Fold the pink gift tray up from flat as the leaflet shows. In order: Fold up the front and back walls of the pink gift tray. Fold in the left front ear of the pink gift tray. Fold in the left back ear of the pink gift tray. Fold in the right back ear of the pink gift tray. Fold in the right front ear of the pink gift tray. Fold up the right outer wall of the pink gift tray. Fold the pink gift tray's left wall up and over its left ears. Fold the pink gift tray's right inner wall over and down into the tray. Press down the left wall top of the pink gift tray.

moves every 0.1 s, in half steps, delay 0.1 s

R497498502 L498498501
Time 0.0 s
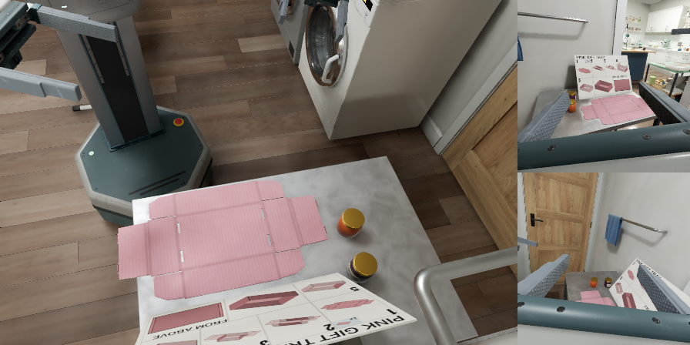C557 R446592356598511485485495401128e336655348 L538626428484509402403479513128e515665557

B500504497
B501515489
B503529479
B505542470
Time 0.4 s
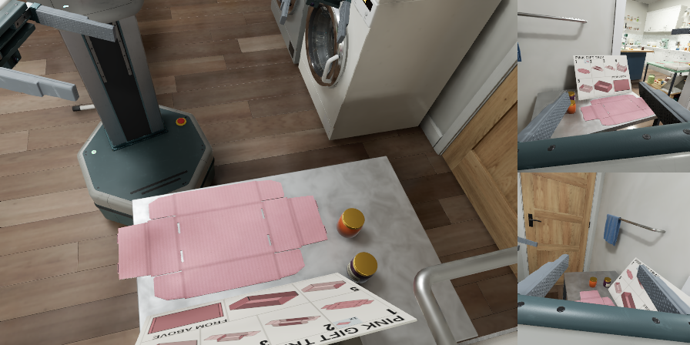C557 R446592356598510483483495402128e336654349 L539626426482510402403480515128e518665557

B506551463
B506557459
B507559457
B507557458
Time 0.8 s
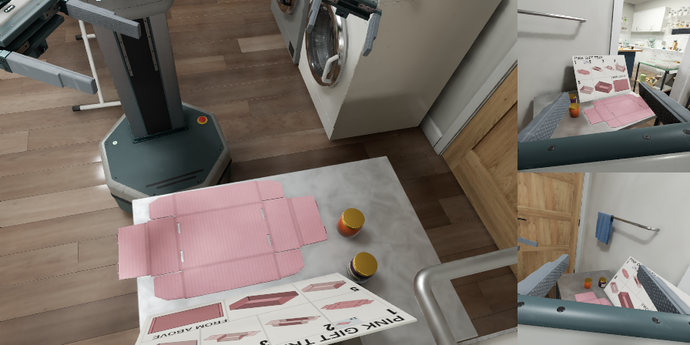C557 R454592359595511471472495404128e342655364 L554626418471509405406479526128e545665550

B506552462
B505543469
R493498500 B503531477
B501516487
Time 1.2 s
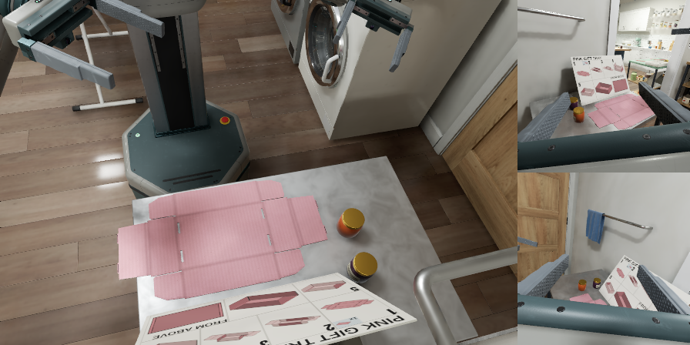C557 R461592361592511461462495408128e350655378 L567627408461509408409479537128e573665540

L490494502
hold
hold
hold
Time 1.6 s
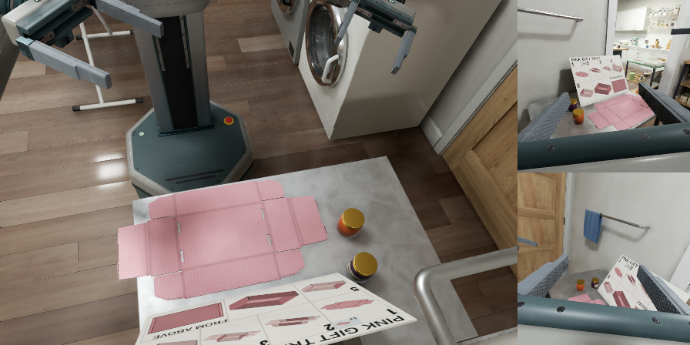C557 R459592361591511460460495408128e350655381 L566626407460510409410479538128e578665538

hold
hold
hold
hold
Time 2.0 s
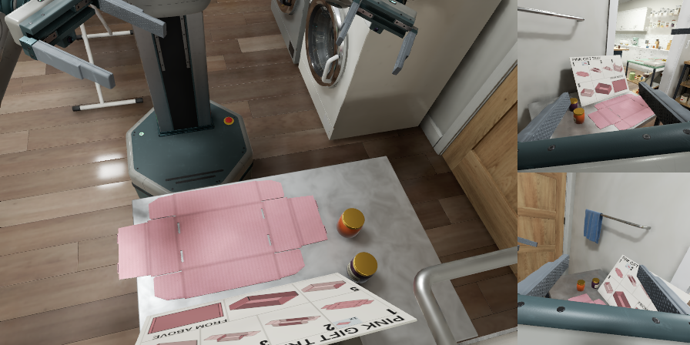C557 R461592361591511460460495408128e351654381 L567626407460509409410479538128e578665538

R497502502 L497502502
R498512501e500516500 L498512501e502514499
R498528501e500532500 L498528501e502530499
R498546501e499550503 L498546501e502546499
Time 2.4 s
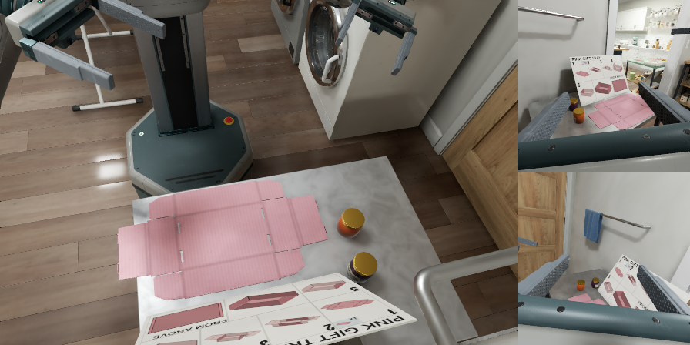C557 R460593361591511460460495408128e351655381 L567627407460509409410479538128e578666538

R498562501e497564507 L498560501e496558501
R497564502e498566508 L498564501e496562501
R497560502e499562506 L497560502e497560499
R497554502e500556500 L497554502e502556499
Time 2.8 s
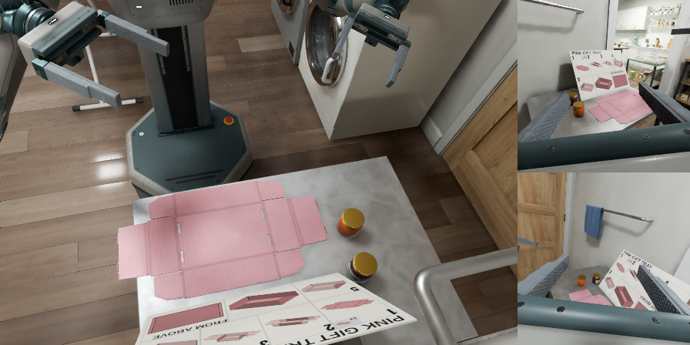C557 R460603361591511460460495408128e351664382 L567637407460509409410479538128e577674538

R498556501e500558500 L497556502e502556499
R498556501e500558500 L498554501e502556499
R498554501e500558500 L498554501e502556499
R497552502e502556499 L498552501e503554498
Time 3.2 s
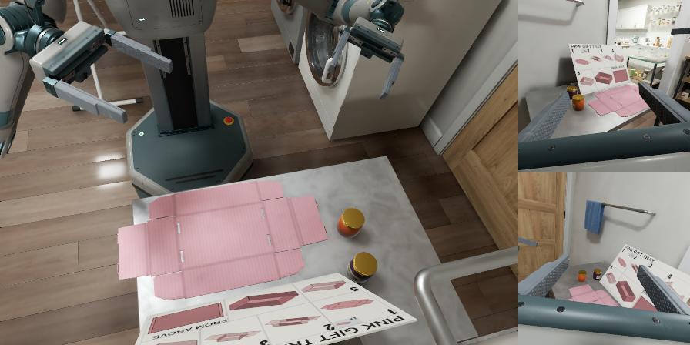C557 R460612361591511460460495408128e351673382 L567646407460509409410479538128e577684538

R497544502e503548493 L498544501e508550497
R497530502e503534491 L498530501e509538496
hold
hold
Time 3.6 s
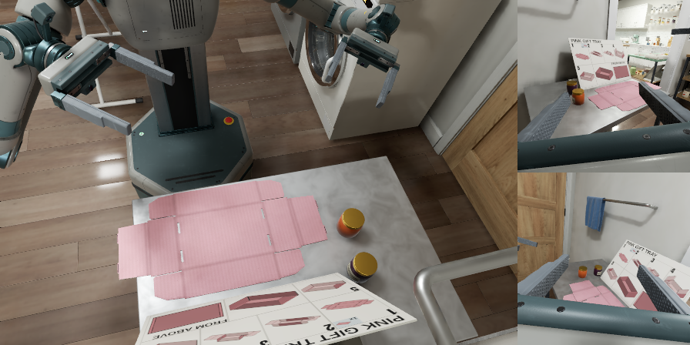C557 R460619361591511460460495408128e351681381 L567653407460509409410479538128e578692538

hold
hold
R512528479501492509460 L456510479503512491460
R527556455505486518460 L414522457508524480460
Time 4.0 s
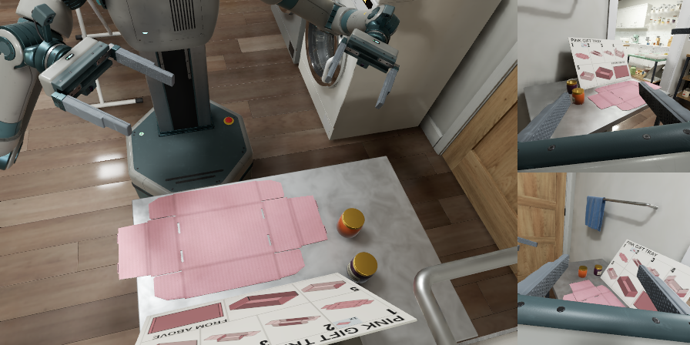C557 R460620361591511460461495408128e351682381 L567654407460509409410479538128e578693538

R536578433507480527460 L380530440509534472460
R539582427508478529468 L371536436513536469468
R537578431507478527500 L376534440511536470500
R533572438505480525500 L385532446511532473500
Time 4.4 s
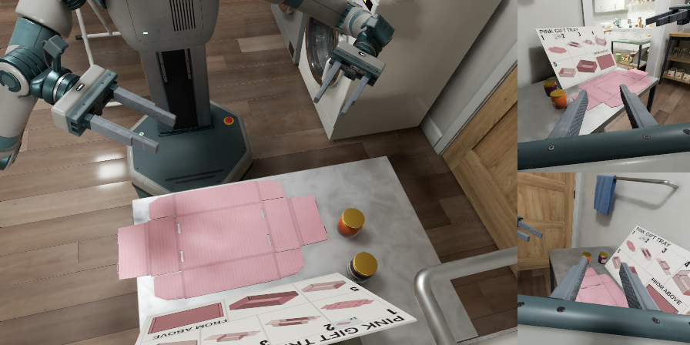C557 R467632350592525471471493404060e351680380 L549659397447521418416489552060e588685529

R530564445506482523500 L396530453510530476500
R526556453505484521500 L411526459508526477500
R522550458504486517500 L423522466508522480500
R520546462504488517500 L431520467506520481500e511498397
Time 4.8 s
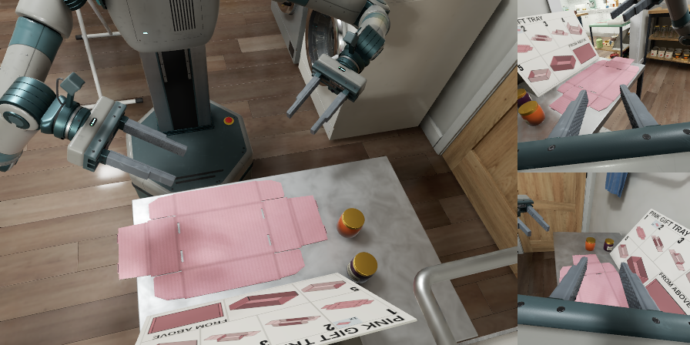C557 R472642341591538481483493402060e355677377 L533664388437533429424497565060e600671514

R522548458504488517500 L426522466506522481500e485548374
R525554451504486519500 L415524459508524480500e459584343
R527562445505484521500 L404526452508528477500e447582322
R530570438505482525500 L391528444511532473500e441556307
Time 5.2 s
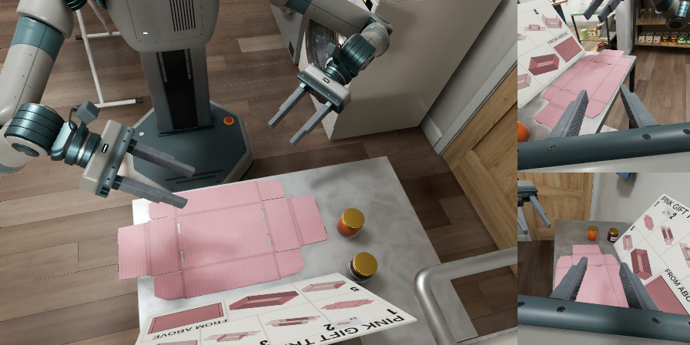C557 R476650334588547489491494401060e360674374 L521668382433542439433501574060e600674496

R532576434507480527500 L383530440511534470500e436528299
R534578430506478530500 L375532439512536468500
R535582427506478530500 L373534437512538468500
R535582427506478530500 L373534437510538466500
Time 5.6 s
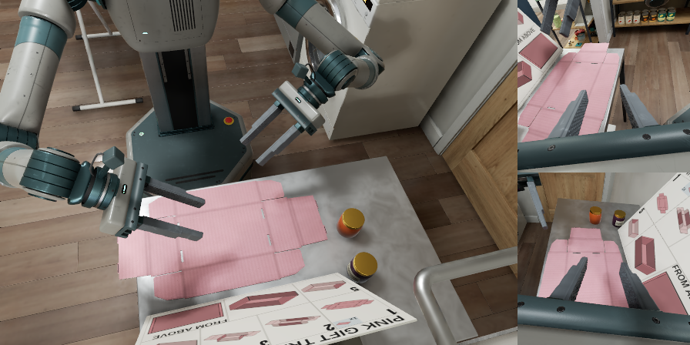C557 R482663323580559501504498400060e370669369 L503673372431556455449505586060e590682465

R536580429506478530500 L376534437510538466500
R532572434505480528500 L388530444510534469500
R528564442504482527500 L400526450511530473500
R522554451503486522500 L415522459508526477500
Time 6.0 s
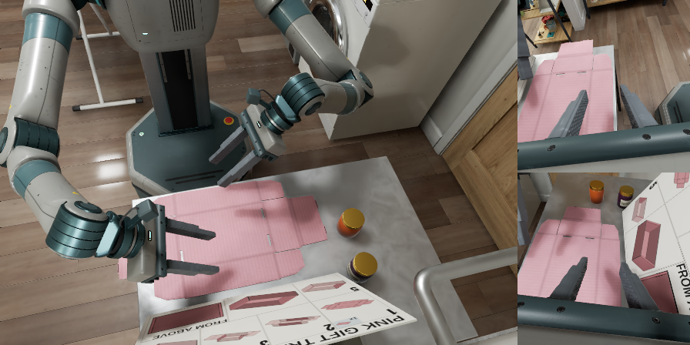C557 R488676311569571514516503401060e387658364 L484679361434571474469506595060e576678435

R514536468501492516500 L442514472504518485500
R506520484500496510500
hold
hold
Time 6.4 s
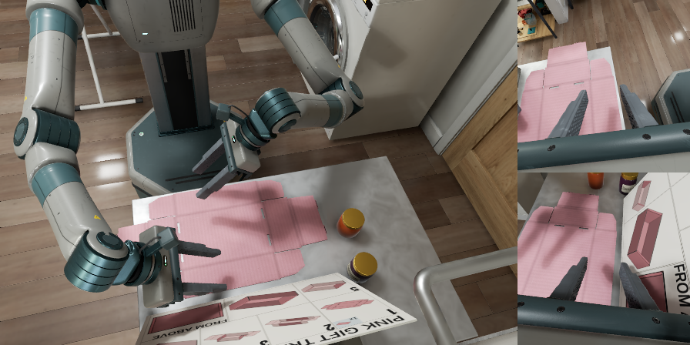C557 R490682306562576519522507403060e402648363 L475682357438576482479506598060e566674422

hold
hold
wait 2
R499496506
R497494507 L498496504
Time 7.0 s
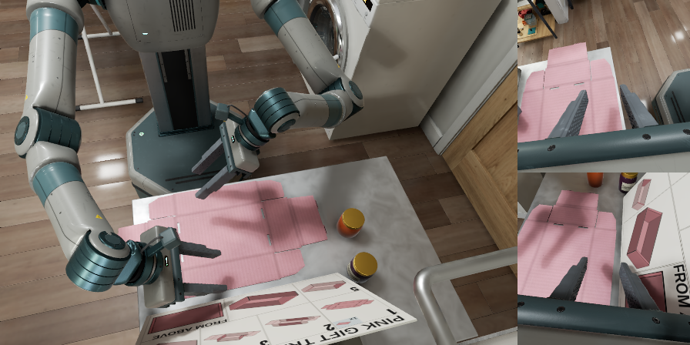C557 R490682306562576518521506403060e402648363 L475682357438576482479506598060e565674422

hold
hold
L498498501
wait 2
R499504503498500501500 L498504501
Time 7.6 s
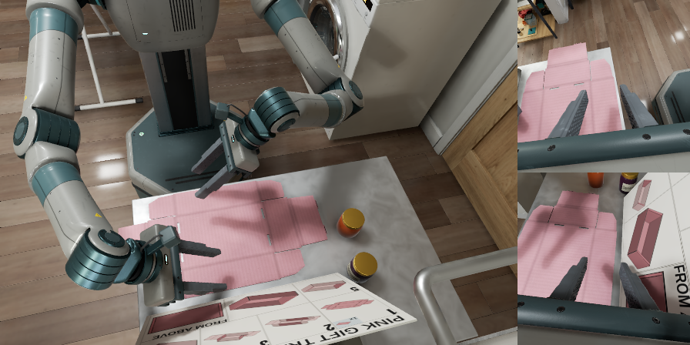C557 R490682306562576518521506402060e402648363 L475681357438576482479506598060e565674422

R498530501496500512500 L498530504
R498558501494500523500 L498560504
R499572503494498523500 L499574503
R501572504 L499574503
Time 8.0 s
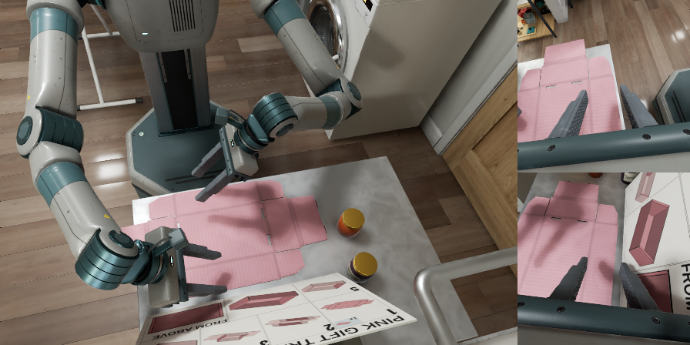C557 R490688306556581517521506402060e403648363 L474687357438576482479506598060e565676423

R499558506 L500558500
R496544505 L498544501
R493524517
R491512533 L500512500
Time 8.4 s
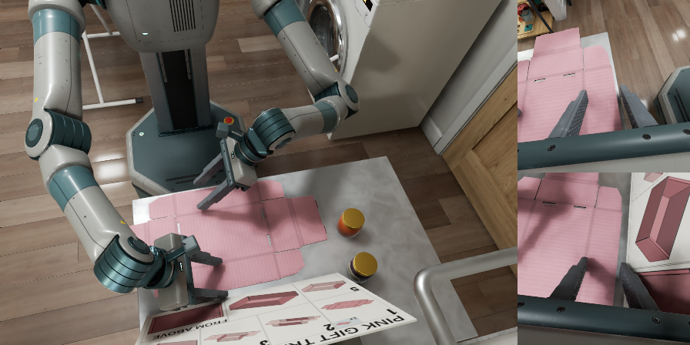C557 R490697306552584516522506403060e406651364 L474697357438576482479506598060e565682427

R489506544 L500504500
R490506548500500500500e461546507 L499504503502498499500
R492504542492500498500 L498500504513498501500
R495500535483500497500 L499498503521498502500
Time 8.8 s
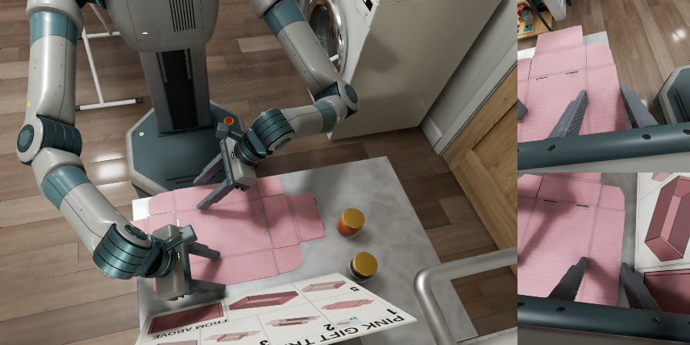C557 R489697311553584514521503402063e399656364 L474697358438576482479506598061e565682427

R496500532475498495500 L500496500531498506500
R496498529471498493500 L501494494535498505500
R498498528467498494500 L502494492538498505500
R498498528465498492500 L502494489539498507500
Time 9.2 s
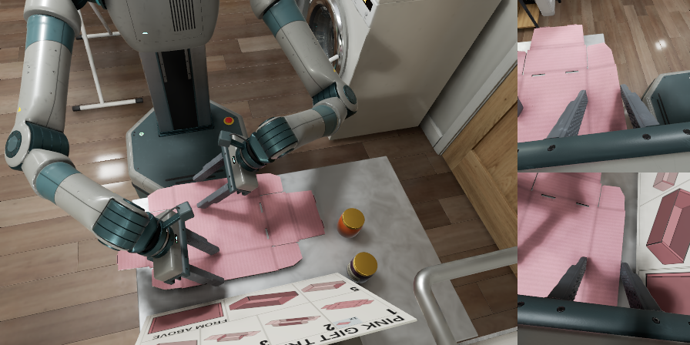C557 R488695313556583499520486403063e390663366 L474696359435576495479488597062e564681424

R499500527467496494507 L501494487539498507500
R499500527469496494500 L503496486539498507500
R499502527469496494500 L501496484538498505500
R499504527474496494500 L501498484532498504500
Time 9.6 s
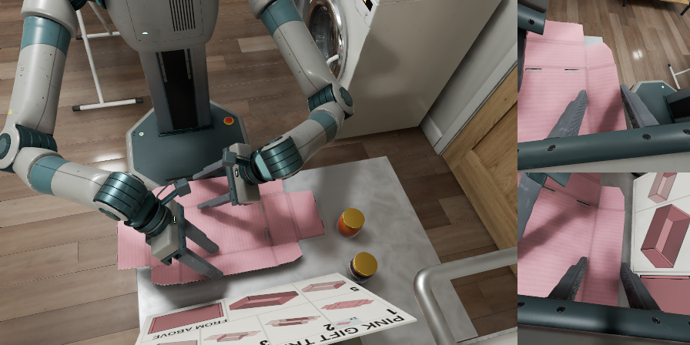C557 R488693314560578481518463409063e380668368 L474694358432572512481466592062e559677419

R499508520495494496500 L502502492513498501500
R501512512518494497500 L499506498491498497500e500512507
R502516503538492498500 L497510509471498493500
R505512494545492498500 L495508518463498492500
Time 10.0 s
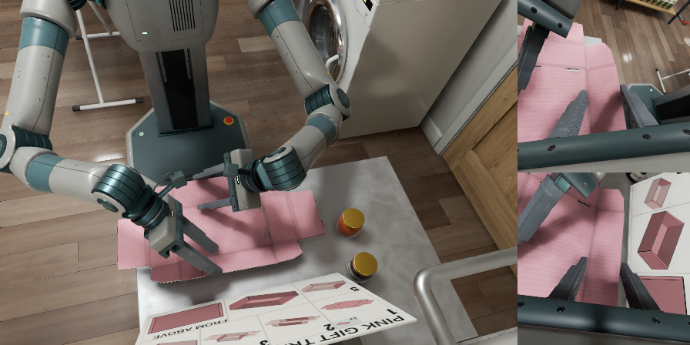C557 R488693314563575478518459411062e376671369 L474693358431570517481460590061e557676416

R506496481544494496500 L493492529460498491500
R508476473537496494500 L492474537465500492500
R507470475524498493500 L491470533475500495500
hold
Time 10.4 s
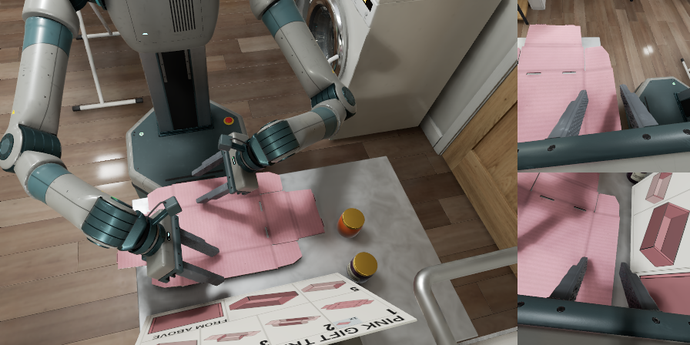C557 R489692311565576499521481404060e384666367 L473692361435576501479481596060e562679422

hold
hold
hold
hold
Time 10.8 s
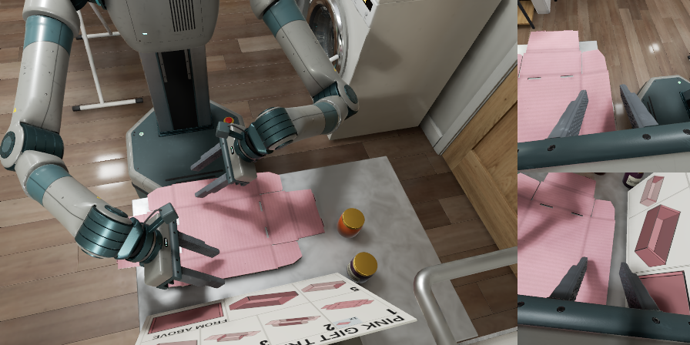C557 R489690310566575502521484403060e386664366 L473690363435576497478485596060e564679423

R499496503498500501460 L499498503500500500460
R499498503500500500460 L499498503500500500460
R498498501500500500460 L499498503500500500460
R498498501500500500479 L499498503500500500478
hold
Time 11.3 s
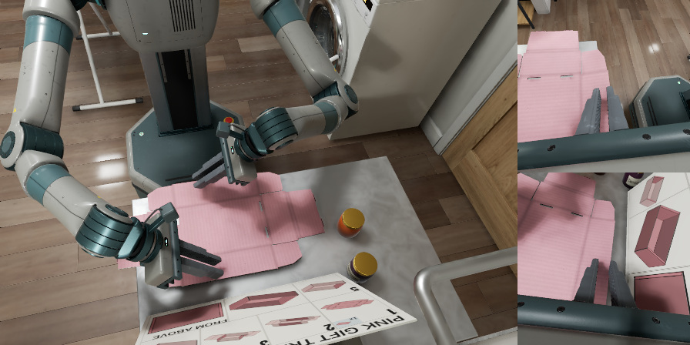C557 R489690310566575502521484404009e386663366 L473690363435576497478485596012e564679423

hold
R501498497 L499500506
R504500471498502501500 L496502532503502501500
R507506444496504501500 L491508557506504501500
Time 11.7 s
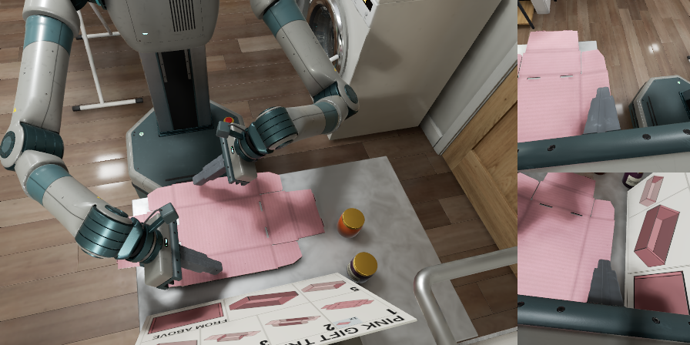C557 R489690309566575502521484404000e387663366 L473690364435576498479485596000e564679423

R509522443 L492524559
R505538462 L494538541
R500536490 L496536512
R495522511 L500522493
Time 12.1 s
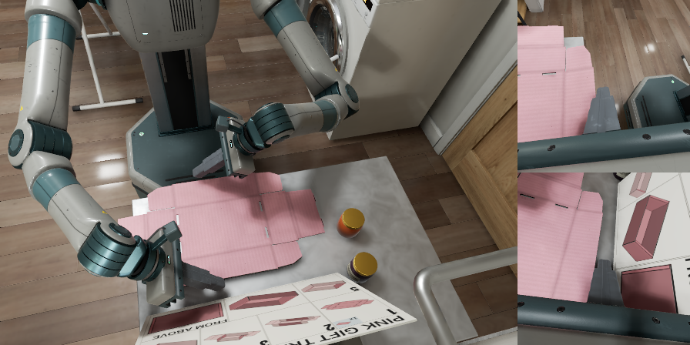C557 R491694301565576500520483404000e392660365 L472694371434576500480482596000e566682427

R494496516 L501496484
R494476519 L503478486
R493464522 L503462483
R495456528 L505456475
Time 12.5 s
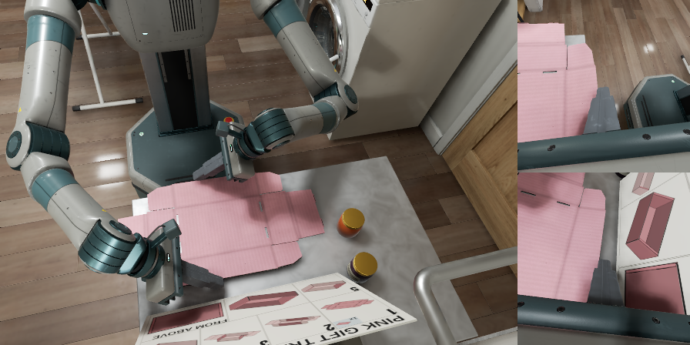C557 R490694303565576499519482404000e390662366 L472694369434576501481482596000e565682427

R494454541e486502500 L507452464
R491456550 L509454453
R489462561503498501500 L512458443
R487474570 L512468433
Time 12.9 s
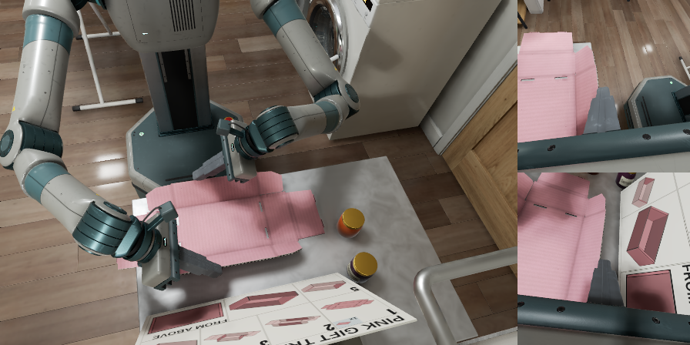C557 R489686308566575498519481404000e387662365 L473687365434575502481481596000e564677422

R488488574 L515482426
R486500575 L515498426
R489514568 L514512432
R489520558 L511518442
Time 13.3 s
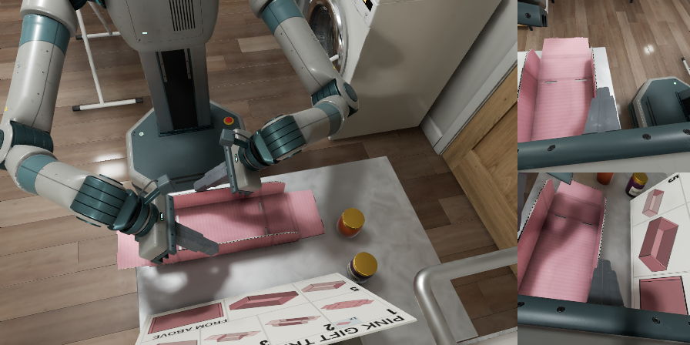C557 R487684319566575498519481404000e380664366 L475684354434575501481481596000e561672417

R492524552 L508522455
R492528545 L507528464
R494528531 L505526475
R497522517 L503522486
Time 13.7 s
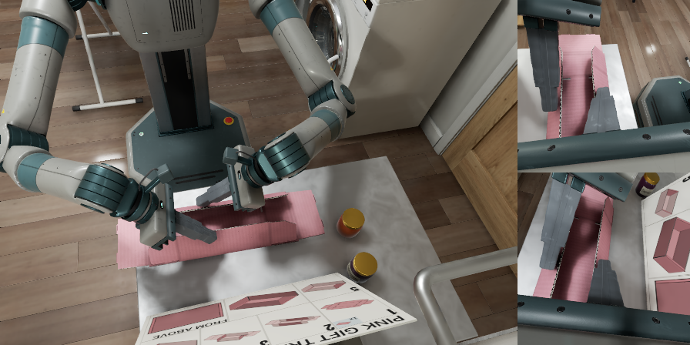C557 R485687326566575499519482404000e375669368 L477687346434575501481482596000e558671414

hold
R499512506
hold
hold
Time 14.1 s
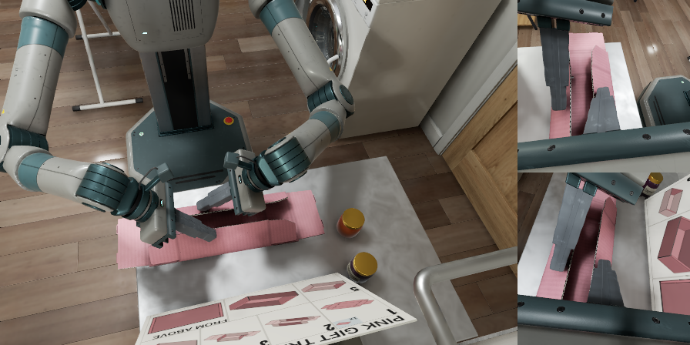C557 R485688327566575499519482404000e374670369 L477688345434575500481482597000e557671414

hold
R501498497 L498498508
R502488489 L496488515
R504480478 L495480528
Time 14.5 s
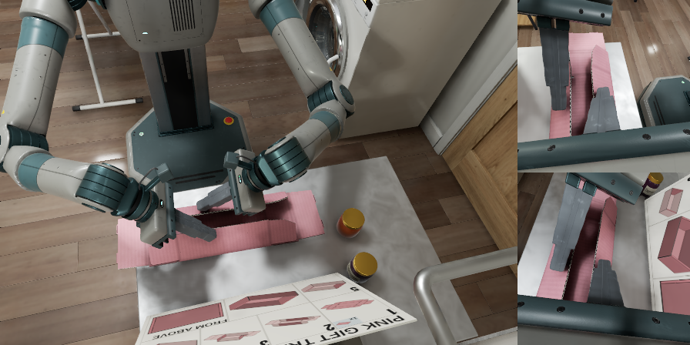C557 R485688327566575499519482404000e375670369 L477688346434575500480482596000e558671414

R506476467 L492474537
R509476460 L491474547
R510474454 L490474553e511508512
R510464452 L490464553
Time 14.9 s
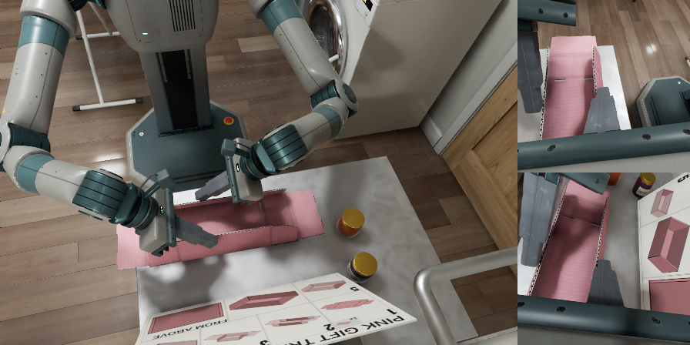C557 R486684321565576500520483404000e378666367 L476685351435576500480482596000e560671415

R509452457501500502500 L496454554
R515452490511500502500 L530464550
R518460526522500504500 L568480545499500503500
R518474558528500505500 L600496543
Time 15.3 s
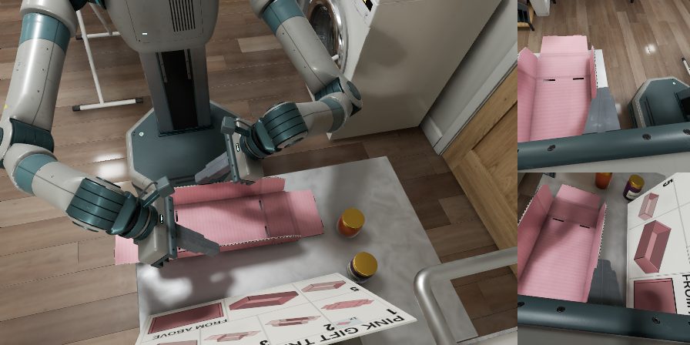C557 R488678316565576503520486403000e383660365 L477679359435576500480483596000e563671418

R513484571525500505500 L613504543498502504500
R496496578517500503500 L616506541497502502500
R484504579e474534511 L615506542
R481508560 L616506541498500501500
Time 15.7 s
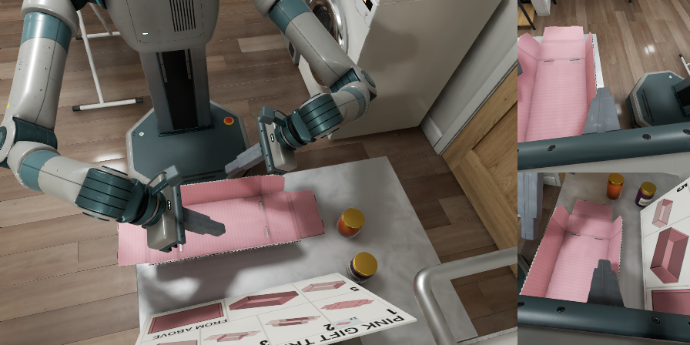C557 R490676327563577512520499402000e385658364 L495680366433574499481484597000e574672429

L616508541498500501500
L616508541498500501500
L612508539498500501500
L581504529
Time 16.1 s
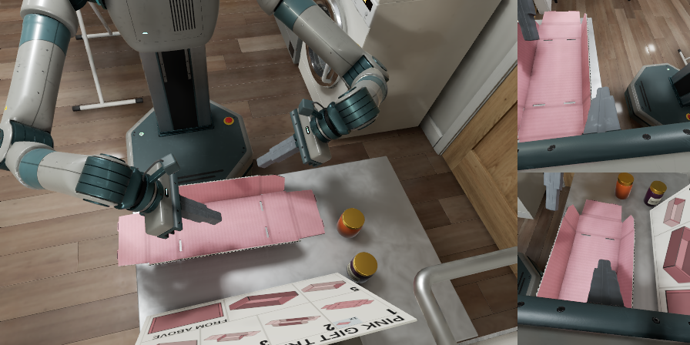C557 R488677333563577513520500402000e382662366 L514681372432574498480485597000e585671442

hold
hold
R498498501 L502498503
hold
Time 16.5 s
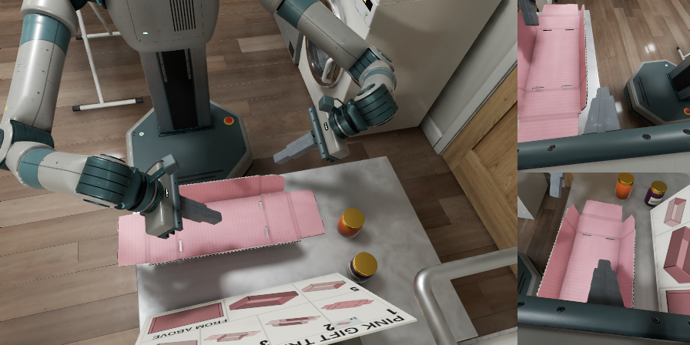C557 R488677333563577513520500402000e382662366 L522681375432573498481485597000e590670449

hold
hold
R503536525500504500500 L501514497497502499500
R504572544 L504530495
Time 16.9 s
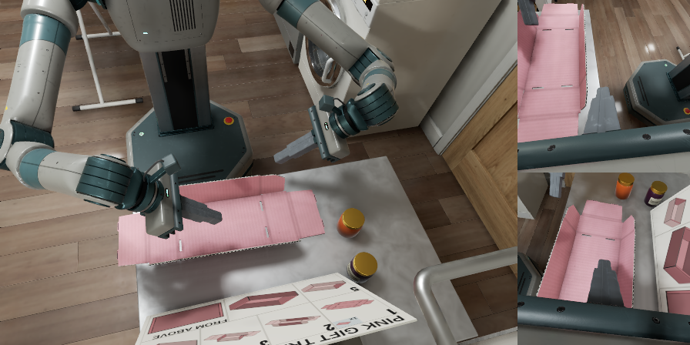C557 R488677333563577513520500402000e382662366 L522681375432574498481485597000e590670449

R497598541500504500500 L505544489497502499500
R488596525 L504548485
R488582511 L501544484
R491564504 L501538480
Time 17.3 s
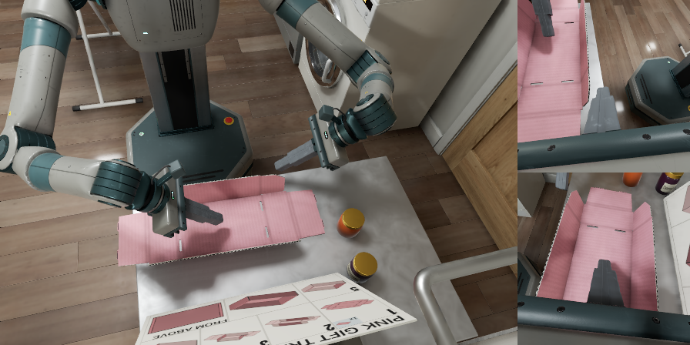C557 R488691338563577511518500402000e378671369 L523688373432573498482486597000e589672450

R494540502 L500528466
R497520502 L501518446
L497508429
L490506419
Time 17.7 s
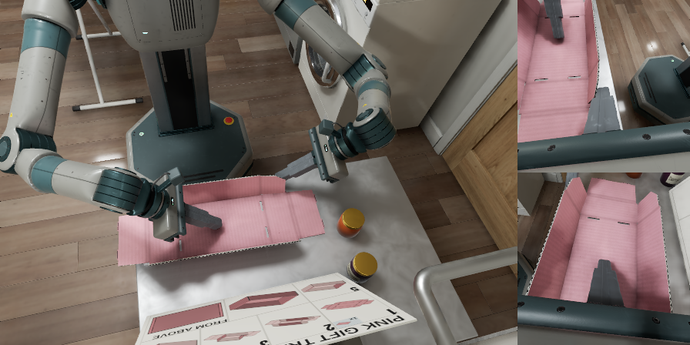C557 R487696338564576511518499402000e376675371 L524693367432573498482486597000e587674447

L476504419e449496423
L460504425
L445504441499500498500
L433504459
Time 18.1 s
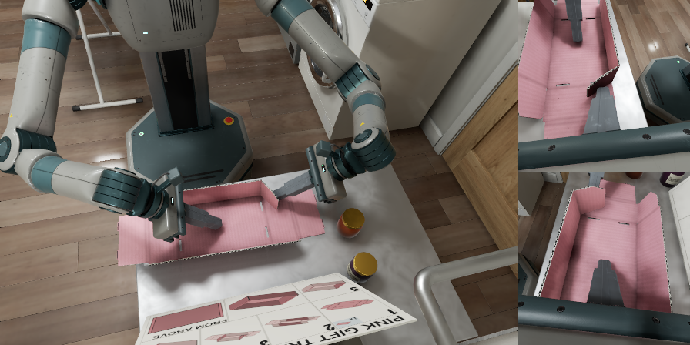C557 R487696338564576511518499402000e376675371 L520694355432573498482486597000e580673436

L428506480
L426506498
L433506520
L446504535
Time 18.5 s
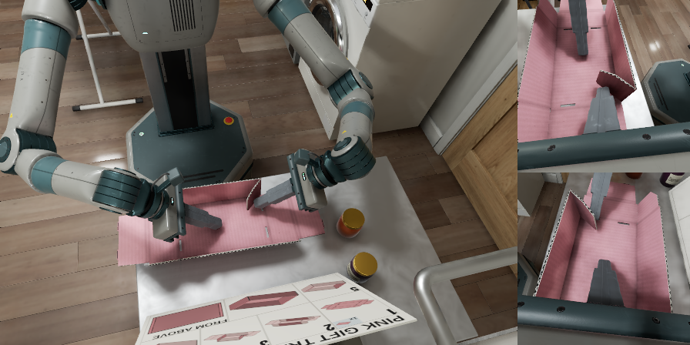C557 R487696338564576511518499402000e376676371 L509695351433574498482486597000e574674430

L464502532
hold
hold
hold
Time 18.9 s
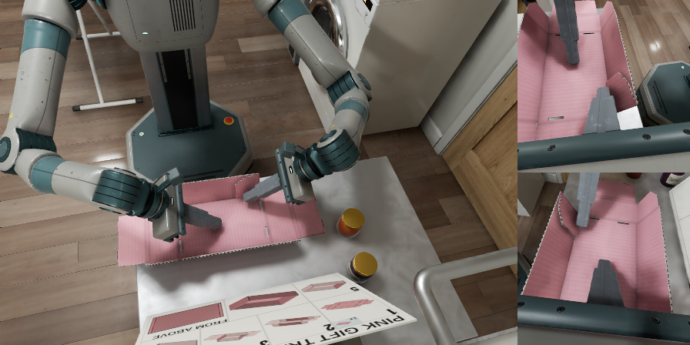C557 R487696338564576511518499402000e376676371 L504695355433574497482487597000e574677432

L495500503
L500498500
L525484480498500501500
L556468461494500499500
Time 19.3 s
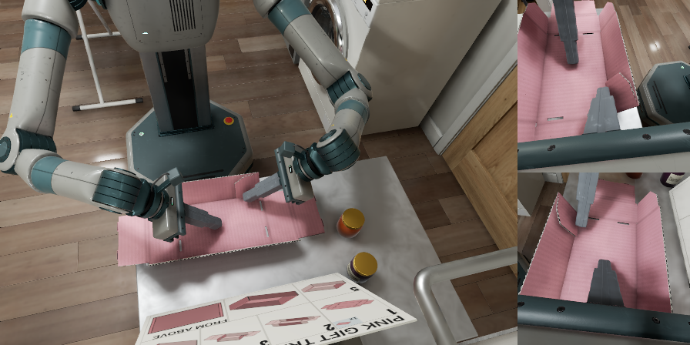C557 R487696338564576511518499402000e376676371 L504695355433574497482487598000e574677432

L591454456492500498500
L611450460489500498500
L618450452483500497500
L614452436481500496500
